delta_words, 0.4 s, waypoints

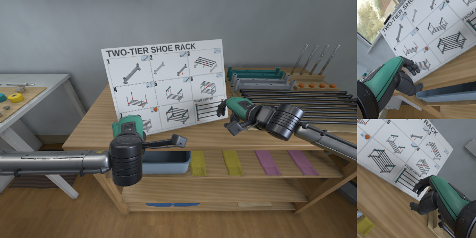R 164 351 404, -12 91 40, -27 -42 87, 30, tips 15 24 124, 24 69 125, 6 69 125, -10 40 66, -22 39 60. L -125 349 317, -13 91 40, 27 42 -87, 30, tips 15 -25 124, 23 -70 125, 6 -70 125, -10 -40 66, -22 -39 59. Base. Head 0 27. Camera 403, 0 66 76, 100 0 0

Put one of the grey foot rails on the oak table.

R left 1 down 23 away 5 tipaway 0 open 1t500500500i500500500m500500500r500500500l500500500 L down 23 away 4 open 1t500500500i500500500m500500500r500500500l500500500 B500500500
